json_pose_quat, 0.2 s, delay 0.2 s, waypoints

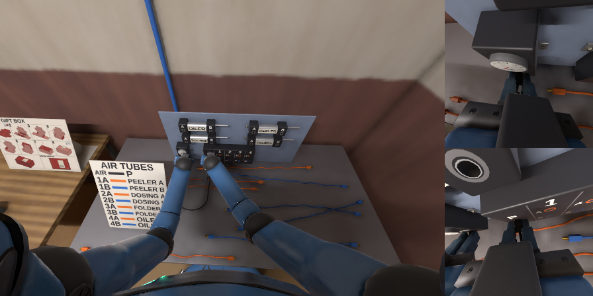R 654 101 850, 64 16 -75, 1 -98 -21, 16. L 655 245 831, 64 24 -73, 0 -95 -31, 16. Base. Camera 107 4 1637, 62 3 -78, 4 -100 0
{"right": {"position": [0.654, 0.101, 0.850], "rotation": [0.100, -0.934, 0.033, -0.341], "gripper": 0.016}, "left": {"position": [0.655, 0.245, 0.831], "rotation": [0.147, -0.928, 0.055, -0.336], "gripper": 0.016}, "base": [0.000, 0.000, 0.000]}

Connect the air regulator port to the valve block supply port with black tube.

{"right": {"position": [0.653, 0.101, 0.851], "rotation": [0.100, -0.934, 0.034, -0.342], "gripper": 0.027}, "left": {"position": [0.654, 0.245, 0.830], "rotation": [0.146, -0.929, 0.057, -0.336], "gripper": 0.027}}
